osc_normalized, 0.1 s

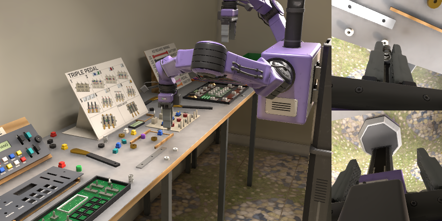R 334 -131 386, 0 0 -100, 0 -100 0, 94. L 438 262 107, -1 2 -100, 18 -98 -2, 15. Base. Camera -162 1546 597, 41 -86 -30, -90 -43 0

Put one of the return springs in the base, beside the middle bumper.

[0.000, 0.000, 0.000, 0.000, 0.000, 0.000, -1.00, 0.034, -0.178, -0.001, -0.003, 0.000, -0.029, 0.79, 0.000, 0.000, 0.000]
